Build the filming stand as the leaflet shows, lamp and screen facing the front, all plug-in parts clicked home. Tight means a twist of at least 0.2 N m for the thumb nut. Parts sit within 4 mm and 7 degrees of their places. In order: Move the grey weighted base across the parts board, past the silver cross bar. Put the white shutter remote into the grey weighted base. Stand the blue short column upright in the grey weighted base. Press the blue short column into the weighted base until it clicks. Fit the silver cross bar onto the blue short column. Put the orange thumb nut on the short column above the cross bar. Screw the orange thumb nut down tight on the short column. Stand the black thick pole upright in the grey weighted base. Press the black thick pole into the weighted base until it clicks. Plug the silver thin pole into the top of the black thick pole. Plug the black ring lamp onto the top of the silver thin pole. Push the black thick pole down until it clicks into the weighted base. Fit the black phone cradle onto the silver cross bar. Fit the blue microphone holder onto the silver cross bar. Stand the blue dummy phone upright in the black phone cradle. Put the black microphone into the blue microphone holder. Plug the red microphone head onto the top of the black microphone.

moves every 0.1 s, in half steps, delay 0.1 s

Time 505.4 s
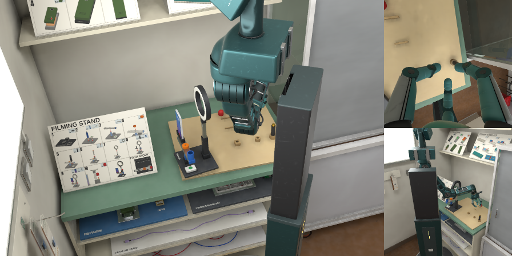C539 R554802642528594521585485450033t500475653i521512653m478513652e530751559

R575562483489496493500
R555548484490496495500
R538532489493498498500
R518516493496500498500
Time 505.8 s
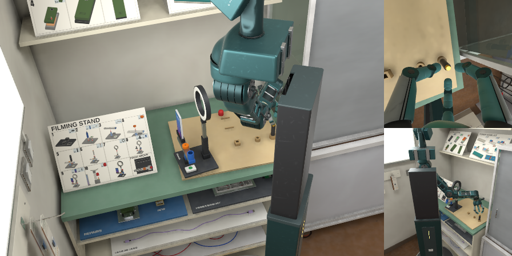C539 R568813638531594514586479453033t500475653i521512653m478513652e537747562

hold
hold
hold
hold
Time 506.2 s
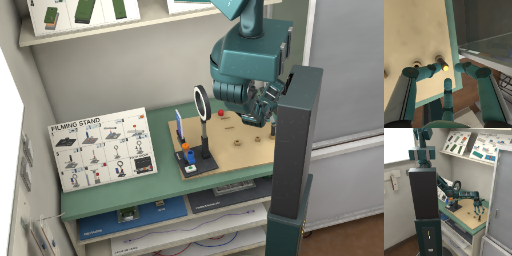C539 R569814638532594513586478454033t500475653i521512653m478513652e538745563

hold
R500508500
R500518500
R503530500
R504538502503500500500
